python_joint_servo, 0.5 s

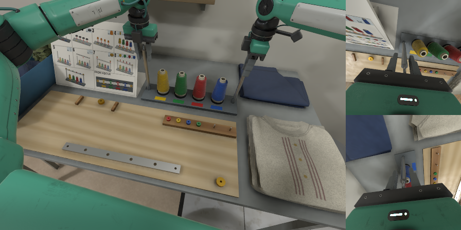R joints 107 22 -105 74 108 -85 139, 695 -96 187, 0 1 -100, -100 0 0, 32. L joints 99 42 -91 82 -85 96 -138, 678 296 186, 0 0 -100, 3 -100 0, 32. Torso joints 549. Base. Head 15 50. Camera 131 38 538, 62 15 -77, 25 -97 1
right.servo_j([1.864, 0.384, -1.837, 1.288, 1.890, -1.485, 2.424])
right.gripper.move(0.032)
left.servo_j([1.732, 0.728, -1.592, 1.424, -1.476, 1.678, -2.416])
left.gripper.move(0.032)
torso.move(0.549)
base.move(0.000, 0.000, 0.000)
head.move(0.257, 0.868)

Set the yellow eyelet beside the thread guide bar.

right.servo_j([1.931, 0.386, -1.781, 1.259, 1.925, -1.590, 2.395])
left.servo_j([1.811, 0.700, -1.552, 1.385, -1.432, 1.778, -2.415])
head.move(0.255, 0.866)
